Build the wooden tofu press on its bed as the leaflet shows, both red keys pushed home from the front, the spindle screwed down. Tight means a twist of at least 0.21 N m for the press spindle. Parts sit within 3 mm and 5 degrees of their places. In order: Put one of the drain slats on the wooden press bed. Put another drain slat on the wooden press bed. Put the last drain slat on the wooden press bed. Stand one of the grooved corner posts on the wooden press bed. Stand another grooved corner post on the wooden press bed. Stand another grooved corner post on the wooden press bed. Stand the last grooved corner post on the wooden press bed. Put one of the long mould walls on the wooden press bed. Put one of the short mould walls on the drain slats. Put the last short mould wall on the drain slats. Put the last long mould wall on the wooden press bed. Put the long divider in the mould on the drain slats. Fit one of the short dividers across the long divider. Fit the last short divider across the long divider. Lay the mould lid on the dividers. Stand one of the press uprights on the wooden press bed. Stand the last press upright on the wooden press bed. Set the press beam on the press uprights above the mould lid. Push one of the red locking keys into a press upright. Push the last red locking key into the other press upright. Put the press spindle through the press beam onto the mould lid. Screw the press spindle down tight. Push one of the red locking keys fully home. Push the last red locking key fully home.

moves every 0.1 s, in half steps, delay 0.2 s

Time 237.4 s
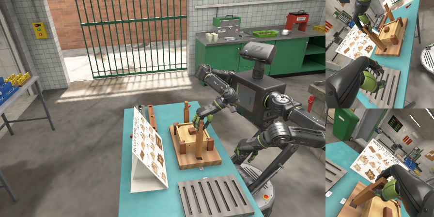C529 R539659481474596496404474487016t515530624i524560626m506561625r490543556l478542551e554614561 L584670434499600500579501439019t515470625i524436626m506436625r490459566l478461559e671645429

R500500503500502497500
R500502503500504494500
R500502503500504494500
R500500503501504496500
hold
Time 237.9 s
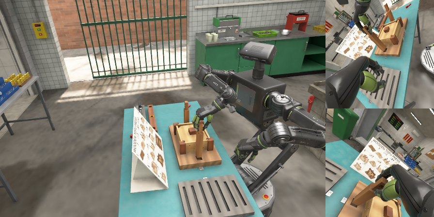C529 R539660481477597496404476489016t515530624i524560626m506561625r490543556l478542551e553614561 L584670434499600500579501439019t515470625i524436626m506436625r490459566l478461559e670645429

hold
hold
hold
hold
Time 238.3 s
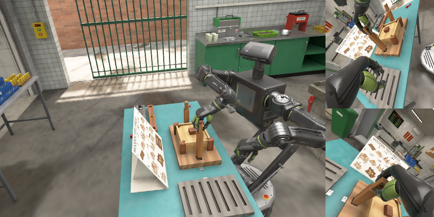C529 R539660481478598497403478490016t515530624i524560626m506561625r490543556l478542551e554615560 L584670434499600500579501439019t515470625i524436626m506436625r490459566l478461559e670645429

R500498506
hold
R500496506
hold
hold
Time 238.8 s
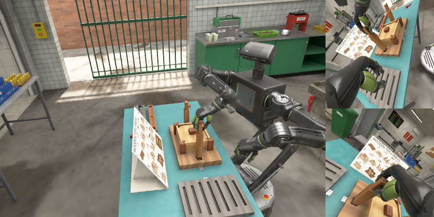C529 R539660482478597497403478490016t515530624i524560626m506561625r490543556l478542551e553615561 L584670434499600500579501439019t515470625i524436626m506436625r490459566l478461559e671645429

hold
hold
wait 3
R501510501499498499500
R501520501e493520496
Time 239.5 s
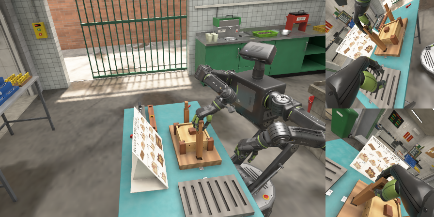C529 R539660482478597497403478490016t515530624i524560626m506561625r490543556l478542551e553615561 L584670434499600500579501439019t515470625i524436626m506436625r490459566l478461559e671645429

R501520501e491528495
R500512503e494524495
R501508501
R500504503
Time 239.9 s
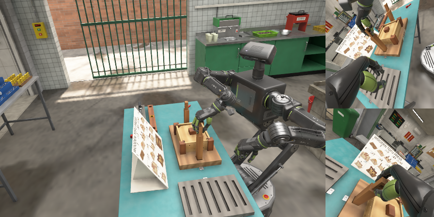C529 R539664481479598497403478489016t515530624i524560626m506561625r490543556l478542551e552618561 L584671434499600500579501439019t515470625i524436626m506436625r490459566l478461559e671645429

hold
R502498504
hold
hold
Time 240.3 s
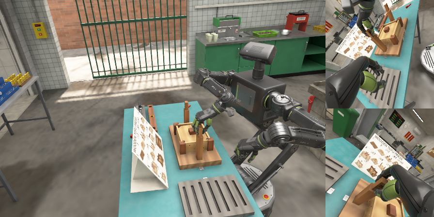C529 R539666481479598496403478489016t515530624i524560626m506561625r490543556l478542551e551620560 L584670434499600500579501439019t515470625i524436626m506436625r490459566l478461559e670645429

R500510503
R500520503
R501522501
R503514503t502514496i499493498m499495498
R503508503t501505499i500498499m500498499
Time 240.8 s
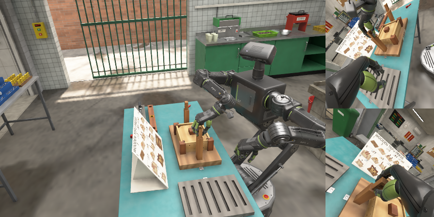C529 R539669481479598496403478489016t515530624i524560626m506561625r490543556l478542551e551621560 L584670434499600500579501439019t515470625i524436626m506436625r490459566l478461559e670645429

R502500504t500499500i500501500m500501500
Rt500497500i500503500m500503500
Rt500495500i500505500m500505500
Rt500492500i500510500m500509500r500498504l501498502
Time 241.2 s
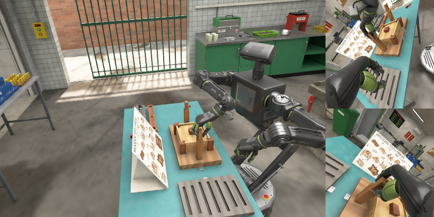C529 R539670481478598496403478489019t515529625i524562626m506562625r490543556l478542551e550623560 L584670434499600500579501439019t515470625i524436626m506436625r490459566l478461559e670645429

Rt500496500i500507500m500506500r500499504l500499503
Rr500498507l501498506
Rl500499505
Rr500500504l500499502
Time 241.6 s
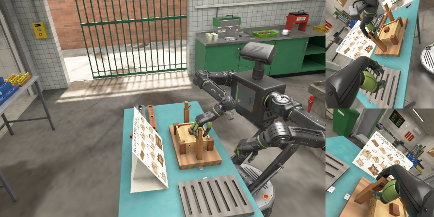C529 R539670481479598496403478489033t514522625i524571626m506570625r490542559l478541553e550623560 L584670434499600500579501439019t515470625i524436626m506436625r490459566l478461559e670645429

Rr500500502l500500502
Rr500500502
hold
Ri500500499l500500501
Rr500500501l500500501
R500494503
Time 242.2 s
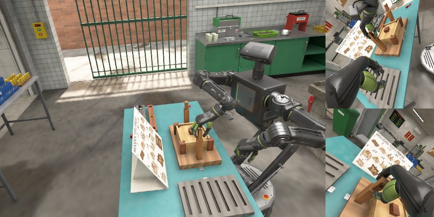C529 R539670481479598496403478489033t515523624i524571626m506570625r490541565l479540558e550623560 L584670434499600500579501439019t515470625i524436626m506436625r490459566l478461559e670645429

R500472503
R502448504t500494500i500506500m500506500
R499434507t500482500i500518500m500518500
R493436517t500480500i500520500m500521500
R476466548499500499500m500515500e477478544
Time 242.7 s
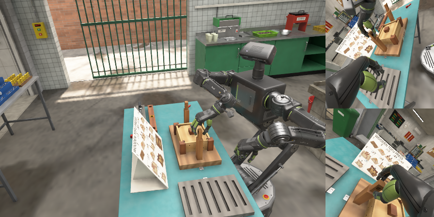C529 R539665481479598496403478489035t515522625i524572625m506571625r490541566l478540559e551620560 L584671434499600500579501439019t515470625i524436626m506436625r490459566l478461559e670645429

R458500580498500496500e453492574
R442522601500500494500e442508596
R438532609502498494500e447516602
R441532608502498494500e455520605
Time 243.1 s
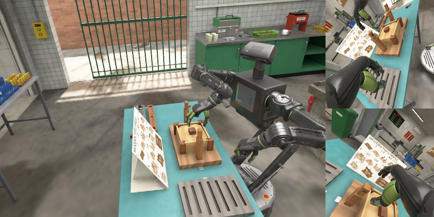C529 R535657488479598496403479489073t514503625i524591625m506591625r490541566l478540559e546616570 L584670434499600500579501439019t515470625i524436626m506436625r490459566l478461559e670645429

R443530607502500494500e464522607
R443532610502500494500e471526611
R440534610501500493500e481526612
R440534610e491528612
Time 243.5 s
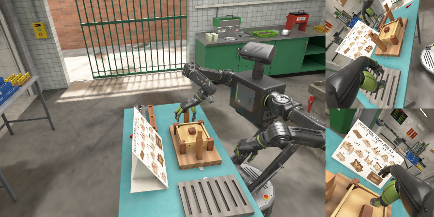C529 R520665514484599497402483488075t514502624i524591625m506592625r490541566l478540559e536620594 L584670434499600500579501439019t515470625i524436626m506436625r490459566l478461559e671645429

R441532608501500496500e501530610
R441532608502500494500e509530604
R440532610501500493500e518530604
R440532607500500494500e524528596
